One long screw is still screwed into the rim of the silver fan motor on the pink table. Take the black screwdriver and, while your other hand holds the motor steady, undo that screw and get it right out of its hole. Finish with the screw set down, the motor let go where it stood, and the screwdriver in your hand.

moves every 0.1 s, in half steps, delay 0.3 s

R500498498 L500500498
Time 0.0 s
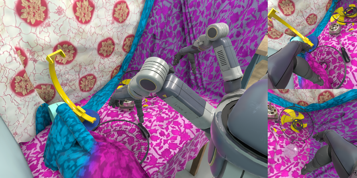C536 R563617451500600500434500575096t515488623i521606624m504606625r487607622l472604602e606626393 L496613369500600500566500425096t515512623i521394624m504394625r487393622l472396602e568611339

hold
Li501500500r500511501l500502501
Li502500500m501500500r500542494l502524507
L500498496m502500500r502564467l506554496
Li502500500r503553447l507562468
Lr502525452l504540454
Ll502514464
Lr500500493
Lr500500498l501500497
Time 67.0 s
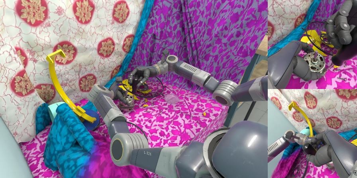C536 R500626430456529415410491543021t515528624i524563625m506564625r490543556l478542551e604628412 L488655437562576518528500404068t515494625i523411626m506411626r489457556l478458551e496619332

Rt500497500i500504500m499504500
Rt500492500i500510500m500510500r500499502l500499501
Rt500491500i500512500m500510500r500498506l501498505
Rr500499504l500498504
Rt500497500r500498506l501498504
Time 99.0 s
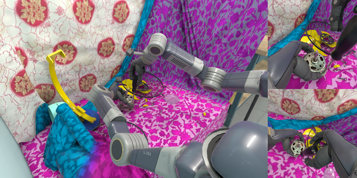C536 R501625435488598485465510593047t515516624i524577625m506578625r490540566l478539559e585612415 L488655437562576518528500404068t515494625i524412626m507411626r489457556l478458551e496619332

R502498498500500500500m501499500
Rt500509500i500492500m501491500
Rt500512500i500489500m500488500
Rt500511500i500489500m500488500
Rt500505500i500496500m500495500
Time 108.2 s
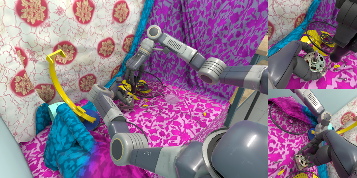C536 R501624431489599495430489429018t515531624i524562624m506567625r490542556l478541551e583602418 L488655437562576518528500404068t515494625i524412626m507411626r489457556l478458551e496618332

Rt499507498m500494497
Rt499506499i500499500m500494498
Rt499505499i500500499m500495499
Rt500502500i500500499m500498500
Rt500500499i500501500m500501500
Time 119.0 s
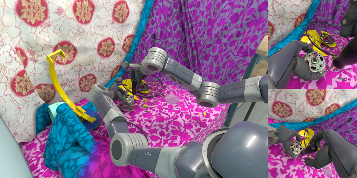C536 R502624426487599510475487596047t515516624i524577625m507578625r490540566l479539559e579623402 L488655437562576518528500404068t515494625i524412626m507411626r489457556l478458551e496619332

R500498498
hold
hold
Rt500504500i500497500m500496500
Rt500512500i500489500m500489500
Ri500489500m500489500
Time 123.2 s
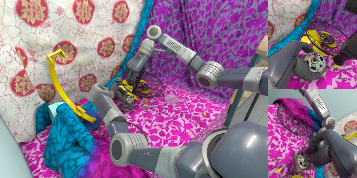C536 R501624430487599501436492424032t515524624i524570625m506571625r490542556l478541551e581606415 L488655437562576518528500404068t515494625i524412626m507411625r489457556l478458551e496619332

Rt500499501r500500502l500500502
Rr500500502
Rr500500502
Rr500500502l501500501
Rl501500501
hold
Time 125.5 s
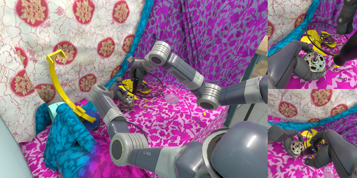C536 R502624430485599500470495595047t515516625i524577626m506578625r490541566l479539559e579624401 L488655437562576518528500404068t515494625i524412626m507411625r489457556l478458551e496618333

Rt500513500i499487500m500488500
Ri500487500
Rt500505500i500493500m500493500
Rt500504500i500498500m500496500
Rt501509497i499494498m500497499r500500499
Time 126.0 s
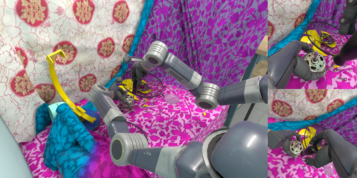C536 R502624430485599500475496597038t515520625i524573626m506574625r490541566l479539559e578623400 L488655437562576518528500404068t515494625i524412626m507411625r489457556l478458551e496618332

Rt502519494i499489497m500493497r500500497l500500497
Rt502521493i498487496m499492496
Rt502518495i498489497m499493497r500500497
Ri498488496r500500497l501501498
Rt502511497i499491498m500496499l501501498
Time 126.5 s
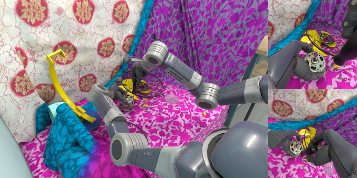C536 R502624429485599500475496597023t515528624i524566626m506565625r490541565l479539559e578623400 L488655437562576518528500404068t515494625i524412626m507411625r489457556l478458551e496618332

Rr500500497l501501498
Ri499492498r500500497l500500498
R500498498500496498500t502510498m500497499l500500498
R490498499502472492500i499493498r500501497l500500498
R480496499505444484500t502509498l500501498
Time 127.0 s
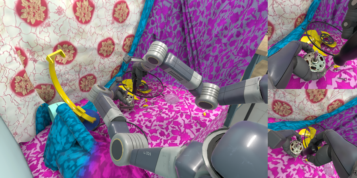C536 R502624430485599500475496597022t514528624i524565626m506564625r490541560l479540554e578623400 L488655437562576518528500404068t515494625i524412626m507411625r489457556l478458551e496619332

R478498501507418482500t502510498e514482531
R482498501505400484500r499501498
R490500499503394490500t502512497i499492498l500501499
R496500500500392496500t502513497m500497499r500501499
R502500500500390500500 Lt502456491i499520499m498523495
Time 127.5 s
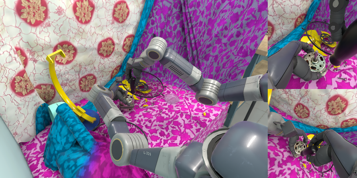C536 R498624430497600500431498573023t515527624i524565626m506564625r490542557l478541551e579621404 L488655437562576518528500404068t515494625i524412626m507411625r489457556l478458551e496619333

R506500502498390506500t502512497r500501500
R514500507497390510500
R520502509497394514500
R520502509497410518500
R518502507497430516500
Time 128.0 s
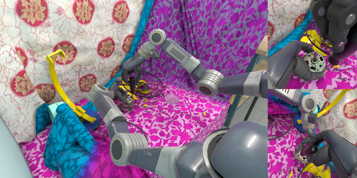C536 R498624430499600499403499477022t515528624i524565626m506564625r490543556l478542551e582614411 L488655437562576518528500404068t515494625i524412626m506411626r489457556l478458551e496619332

R512500503499460510500
Rt502509498i498493498m500498500
Rt502507499m500499500
R502500498500500500500l500499501
Ri499494498
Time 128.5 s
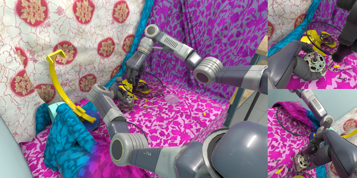C536 R501624432489599493436487424022t515528624i524565626m506564625r490543556l478542551e578601414 L488655437562576518528500404068t515494625i524412626m506411626r489457556l478458551e496619332

Rr500500501
Rt501506499i500496499
Rt500502500i500498500m500499500r500499500
Rt500499500i500501500m500501500r500500499
Rt500498500i499502500m500502500
Rt500497500i499503500m500504500
Rt500496500i500504500m500505500
Rt500490500i500511500m500511500r500499502l501499503
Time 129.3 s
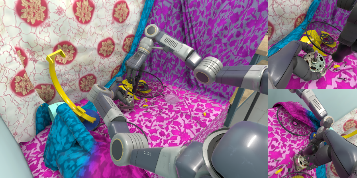C536 R501624432489599493436487424025t514526625i524566626m506565625r490542556l478541552e578600414 L488655437562576518528500404068t515494625i524412626m506411626r489457556l478458551e496619332

Rt500492499r500498506
Rr500499505
Rr500499503l501499505
Rt501500500r500500502
Rr500500502l500499504
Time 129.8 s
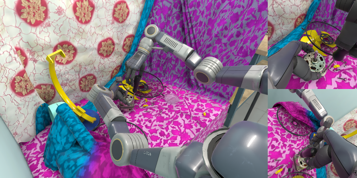C536 R501624432489599493436487424045t514517624i523577626m506576625r490541560l478540554e578600414 L488655437562576518528500404068t515494625i524412626m506411626r489457556l478458551e496619332

Rr500500502
Rr500500502
Rr500500502
Rr500500502
hold
Rr500499501
R506498500500506500500
R510500501498514498500 Lt504457491
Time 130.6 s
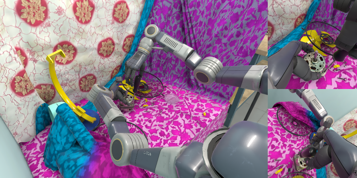C536 R501624432489599493436487424047t515516624i523578626m506577625r490541565l478539559e578600414 L488655437562576518528500404068t515494625i524412626m506411626r489457556l478458551e496619332

R512500503496534498500
R512500503494556498500
R508500500490580497500
R504500498486598495500
R502498498484604495500
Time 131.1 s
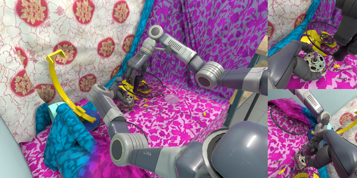C536 R503624433489599493422487438047t515516624i523578626m506577625r490540566l478539559e581606415 L488655437562576518528500404068t515494625i524412626m506411626r489457556l478458551e496619332

R500496498484606495500
R500498496484606495500
R500498496482604495500
R500498496482604495500e471496482
R500498498482602493500
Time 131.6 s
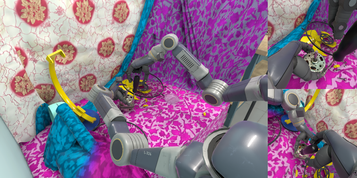C536 R503624433486599492405489528047t515516624i523578626m506577625r490540566l478539559e590625408 L488655437562576518527500404068t515494625i524412626m506411626r489457556l478458551e496619332

R502498498484588493500
R502498498488568493500
R502498498494538496500
hold
hold
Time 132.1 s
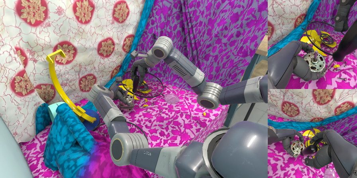C536 R503624433483598490464503593047t515516624i523578626m506577625r490540566l478539559e582625402 L488655437562576518527500404068t515494625i524412626m506411626r489457556l478458551e496619333

R498500500498500498500
R496498500498500496500
R498498498
R500498498
hold
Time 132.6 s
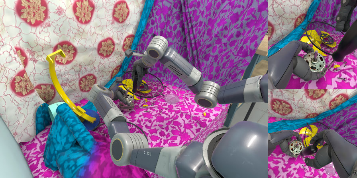C536 R503624433484598490475506597047t515516624i523578626m506577625r490540566l478539559e578622401 L488655437562576518528500404068t515494625i524412626m506411626r489457556l478458551e496619332

hold
Rt500504500i501495499m500496500
Rt500512500i501487499m500488500
Ri500488500
Rt500507500i500493500m500493500
Rt501509498i499496499m500496498r500500499
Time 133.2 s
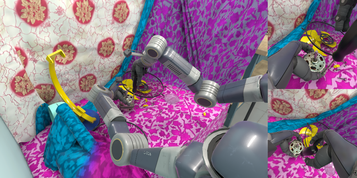C536 R502624433485598490474506596043t515518624i524576625m506576625r490540566l478539559e577621401 L488655437562576518527500404068t515494625i524412626m506411626r489457556l478458551e496619332

Rt502521493i499490497m500490496r500500497l501501498
Rt503533486i498484494m499485493
Ri498483495m499485494r500500497l501501497
Ri497482494m499484493r500500497
Rt504528489m500486495r500500497l500500498
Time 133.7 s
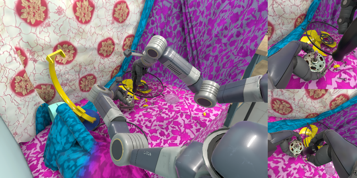C536 R502624433485598490474506596021t516529623i524566625m506566624r490540564l479539558e577621401 L488655437562576518527500404068t515494625i524412626m506411626r489457556l478458551e496619332

Rt504523492i497484495m501489496r500500497l500500498
Rt503515496i498490498m501493498r500500497l500500498
Rt502511497i499493498m501496498l500501498
R500498496502494498500t501508498i499494498m500497499r500501497l500501498
R490498491508472492500t501506498i499494498m500498499l500501498
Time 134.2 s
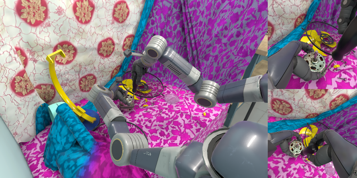C536 R502624433485598490474506597019t515531623i524566625m505563624r490540560l479540555e577621401 L488655437562576518527500404068t515494625i524412626m506411626r489457556l478458551e496619332

R481496485515446489500t501506499l500501498
R477498483517418487500t501508498r499501499
R481498485517398489500t501511497i499492498m501497499
R489500489510392493500t502514496i498491498m500496499r499502499
R494500494504392496500t502516495i498490497m500495498
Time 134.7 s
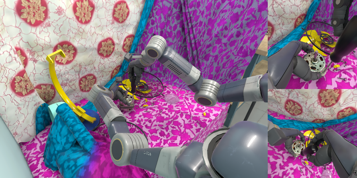C536 R499624431494600495447501585021t515529624i524566625m506564624r490541557l478541552e578621402 L488655437562576518527500404068t515494625i524411626m506411626r489457556l478458551e496619332

R500500496502390500500t502518494i498489497m500493498
R506500496504390504500m500494498
R514500495506390508500t502517495 Li498521499m500523495
R521500491507394510500
R523502489511410513500
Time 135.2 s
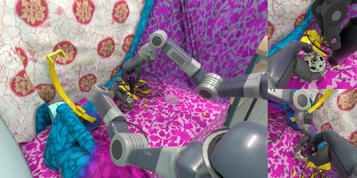C536 R497624429501600501400501498019t515530623i524566625m506563624r490543556l478542551e582617409 L488655437562576518527500404068t515494625i524412626m506411626r489457556l478458551e496619332

R521502489511430513500t502515495i498490497m500495498
R514500495508460506500t502514496
Rt502513496
Rt501508498i499493498m501498499
hold
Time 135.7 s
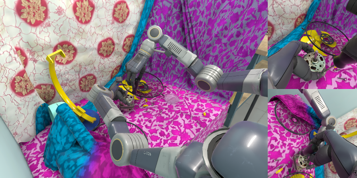C536 R501624428488599505434496425019t515530623i524566625m506563624r490543556l478542551e580609413 L488655437562576518528500404068t515494625i524411626m507411626r489457556l478458551e496619332

Rt501506499i499495499m500499500
Rt500503500i500498500
Rt500500499i500501500m499500500
Rt500498500i500502500m500502500
Rt500497500i500504500m500504500
Rt500496500i500504500m500505500
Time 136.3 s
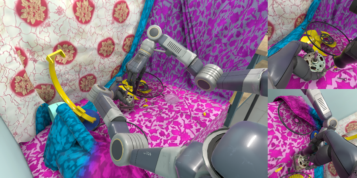C536 R502624428488599506436497424022t515528624i524566625m506564624r490543556l478542551e580608413 L488655437562576518528500404068t515494625i524412626m507411626r489457556l478458551e496619332

Rt500490500i500509500m500511500r500500503l501498502
Rt500490500r500499504l500499503
Rm501508501r500498507l501498506
Rr500499504
Ri500501500r500500504l500499502
Rr500500502l500500502
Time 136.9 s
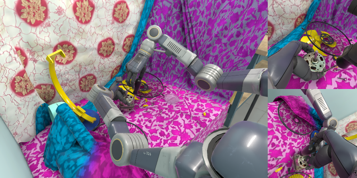C536 R502624428488599506436497424040t515520624i524575625m506574624r490542558l478540553e580608413 L488655437562576518528500404068t515494625i524412626m507411626r489457556l478458551e496619332

Rr500500502
Rr500500502
Rl501500501
Rr500499501l501500501
Rr500499501
R502500498500504502500
R504500496496528504500
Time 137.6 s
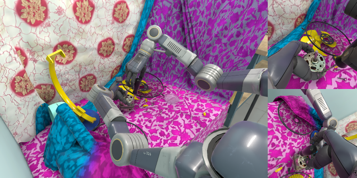C536 R502624428488599506436497424047t515516624i524578625m507578625r490541565l479539559e580608413 L488655437562576518528500404068t515494625i524412626m507411626r489457556l478458551e496619332

R506498496492556504500e532550496
R506498498490580505500
R504498498488598505500
R502498496486606507500
R500498496486608507500
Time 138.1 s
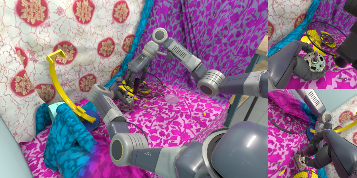C536 R502624428487599506416492446047t515516624i524578625m507578625r490540566l479539559e584615412 L488655437562576518528500404068t515494625i524412626m507411626r489457556l478458551e496619332

R500498496486608507500
R500498498486608507500
R500500498486608507500
R502500498486606507500
R502498498488592505500
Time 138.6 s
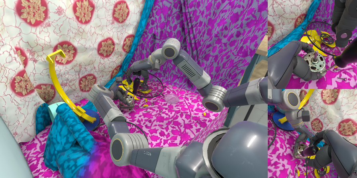C536 R502624427487599506411486544047t515516624i524578625m507578625r490540566l479539559e589629403 L488655437562576518528500404068t515494625i524412626m507411626r489457556l478458551e496619332

R500498498492570504500
R500498498496538502500
R502498498498512500500
Lt502457491i499521498
hold
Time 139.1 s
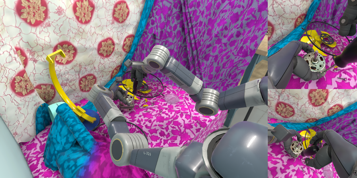C536 R502624427485599507473490596047t515516624i524578625m507578625r490540566l479539559e577627395 L488655437562576518528500404068t515494625i524412626m507411626r489457556l478458551e496619333

Rt500504501i500496500m500496500
Rt500512501i500488500m500488500
Rm500488500
Rt500502500i500498500m500499500
Rt501511497i499495499m500494498r500500499l500500499
Rt502522493i499490497m499490496r500500497l500500497
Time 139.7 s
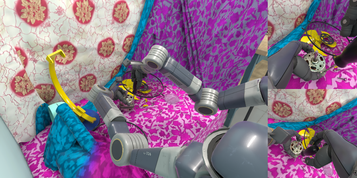C536 R502624427486599506475490596039t515520625i524573625m507574626r490540566l479539559e576626395 L488655437562576518528500404068t515494625i524412626m507411626r489457556l478458551e496619332

Rt503532488i498483495m499483494
Rt503527490i499487496r500500497
Rt503525491r500500497l501501498
Rt502524492i498489497m500487495l501501498
Rt502522492r500500497l501501498
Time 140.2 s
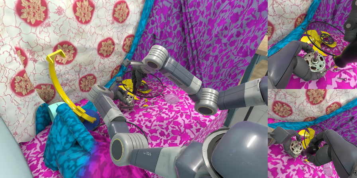C536 R502624427486599506475490596021t515530624i524565625m506567625r490540563l479539557e576626395 L488655437562576518528500404068t515494625i524412626m507411626r489457556l478458551e496619332

R500498500500496498500t501519494i498491498m500489496r500501497l500500498
R492498504500472492500t501517495i499492498m499490497l500500498
R483498509499444484500t501516495i499493498m499491497r500501497l500500498
R479498511499418480500l500501498
R482498507499400482500t501515496i499494498r500501498
R488500503499392488500t501514496m500492497
